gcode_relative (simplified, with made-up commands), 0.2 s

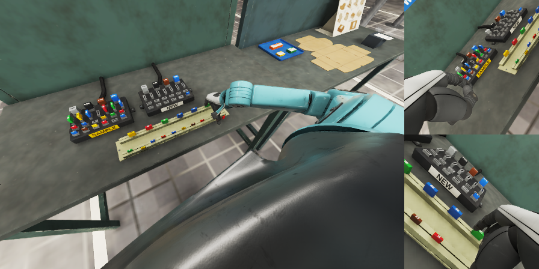R 416 -331 61, 7 -1 -100, 99 -16 7, 72, tips 15 -12 123, 15 105 124, 6 44 75. L 365 302 238, 0 0 -100, -91 42 0, 0, tips 33 -78 95, 29 -110 121, 6 -40 64. Base. Camera 111 -42 528, 43 -33 -84, -61 -80 0

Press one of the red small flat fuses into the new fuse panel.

T1 G91 G1 X-1.2 Y-3.4 Z-1.8 A0.0 B0.4 C5.2 S57.0
T1 M100 (thumb) 0.0 9.7 0.5
T1 M100 (index) 0.0 -9.8 0.5
